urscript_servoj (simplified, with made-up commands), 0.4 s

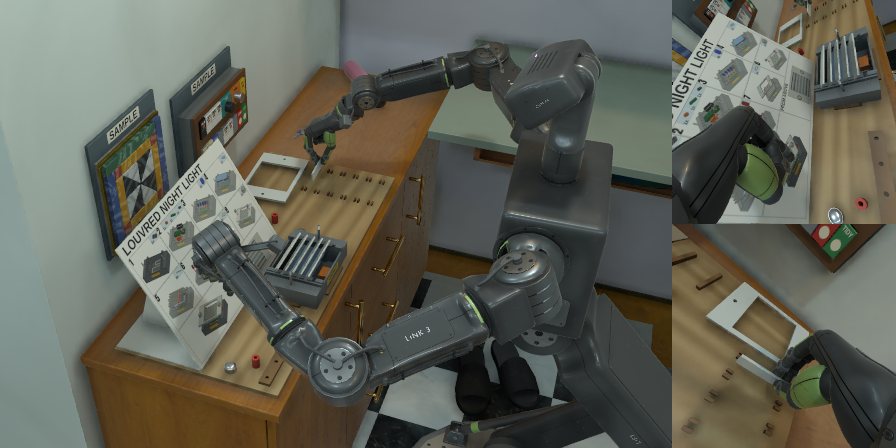R joints 100 63 -117 81 83 -37 24, 582 -421 70, 0 1 -100, 100 1 0, 0, tips 15 40 124, 23 54 125, 6 54 125, -10 41 58, -21 40 52. L joints 69 38 -52 78 87 -78 -31, 573 175 144, 0 0 -100, -46 89 0, 0, tips 21 -44 80, 18 -46 124, 6 -44 74, -10 -40 66, -23 -39 60. Torso joints 354. Base. Camera 60 1225 1181, 22 -76 -61, -96 -29 2
right: servoj([1.7440, 1.0967, -2.0453, 1.4070, 1.4528, -0.6539, 0.4172])
right: rq_move(255)
right: set_thumb([0.015, 0.040, 0.124])
right: set_index([0.023, 0.054, 0.125])
right: set_middle([0.006, 0.054, 0.125])
right: set_ring([-0.010, 0.041, 0.058])
right: set_little([-0.021, 0.040, 0.052])
left: servoj([1.1991, 0.6627, -0.9032, 1.3636, 1.5127, -1.3527, -0.5410])
left: rq_move(255)
left: set_thumb([0.021, -0.044, 0.080])
left: set_index([0.018, -0.046, 0.124])
left: set_middle([0.006, -0.044, 0.074])
left: set_ring([-0.010, -0.040, 0.066])
left: set_little([-0.023, -0.039, 0.060])
set_torso([0.354])
set_base([0.000, 0.000, 0.0000])

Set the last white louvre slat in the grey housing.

right: servoj([1.8193, 1.1484, -2.1003, 1.5987, 1.2339, -0.6567, 0.6692])
right: set_thumb([0.017, 0.060, 0.115])
right: set_index([0.021, 0.043, 0.121])
right: set_middle([0.005, 0.045, 0.120])
right: set_ring([-0.010, 0.042, 0.057])
right: set_little([-0.021, 0.041, 0.051])
left: servoj([1.1981, 0.6637, -0.9031, 1.3662, 1.5125, -1.3519, -0.5399])
left: set_thumb([0.022, -0.045, 0.080])
left: set_index([0.017, -0.048, 0.124])
left: set_middle([0.006, -0.043, 0.075])
set_base([0.000, 0.000, 0.0001])
